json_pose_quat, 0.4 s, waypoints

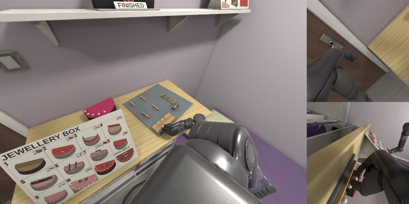R 249 -389 34, 91 12 -41, -13 99 0, 3, tips 15 33 124, 16 58 126, 6 44 72, -10 41 64, -22 40 58. L 656 377 282, -1 0 -100, -89 45 1, 96, tips 15 13 123, 23 -104 125, 6 -106 126, -10 -40 66, -21 -39 59. Base. Head -47 43. Camera 59 -61 629, 48 -54 -70, -73 -68 2
{"right": {"position": [0.249, -0.389, 0.034], "rotation": [0.543, -0.055, 0.837, 0.034], "gripper": 0.003, "thumb": [0.015, 0.033, 0.124], "index": [0.016, 0.058, 0.126], "middle": [0.006, 0.044, 0.072], "ring": [-0.010, 0.041, 0.064], "little": [-0.022, 0.040, 0.058]}, "left": {"position": [0.656, 0.377, 0.282], "rotation": [0.004, 0.522, -0.853, -0.004], "gripper": 0.096, "thumb": [0.015, 0.013, 0.123], "index": [0.023, -0.104, 0.125], "middle": [0.006, -0.106, 0.126], "ring": [-0.010, -0.040, 0.066], "little": [-0.021, -0.039, 0.059]}, "base": [0.000, 0.000, 0.000], "head": [-0.826, 0.755]}

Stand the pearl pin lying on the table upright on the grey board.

{"right": {"position": [0.249, -0.390, 0.030], "rotation": [0.542, -0.055, 0.838, 0.034], "gripper": 0.000, "thumb": [0.015, 0.035, 0.124], "index": [0.016, 0.057, 0.125], "little": [-0.021, 0.040, 0.058]}, "left": {"rotation": [0.005, 0.522, -0.853, -0.004], "index": [0.023, -0.105, 0.125]}}
